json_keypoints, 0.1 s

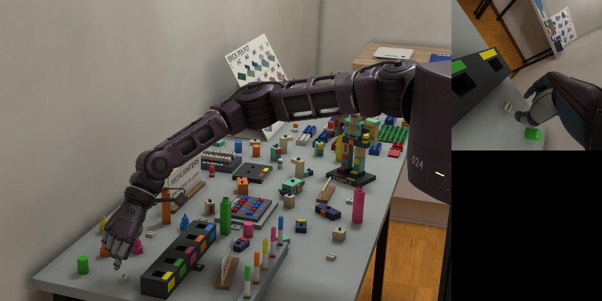R 616 -301 830, 22 -17 -96, 63 78 1, 17, tips 13 19 104, 13 60 105, 6 37 62, -8 34 55, -18 33 50. Base. Camera 915 907 1519, -37 -86 -35, -92 40 1
{"arm": {"points": [589.3, -280.2, 944.8, 604.6, -315.2, 829.6, 627.7, -286.3, 829.8], "thumb": [12.6, 18.8, 104.5], "index": [13.1, 60.1, 105.1], "middle": [5.5, 36.8, 62.2], "ring": [-8.4, 33.6, 55.3], "little": [-18.2, 33.1, 50.2]}, "base": [0.0, 0.0, 0.000]}

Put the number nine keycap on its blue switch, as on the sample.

{"arm": {"points": [587.7, -286.7, 937.9, 605.1, -322.8, 823.3, 627.4, -293.1, 823.3], "thumb": [12.7, 18.9, 104.5], "index": [12.9, 60.3, 105.2], "middle": [5.5, 36.8, 62.3], "ring": [-8.4, 33.3, 55.6], "little": [-17.6, 32.7, 49.7]}, "base": [-0.1, 0.0, 0.000]}
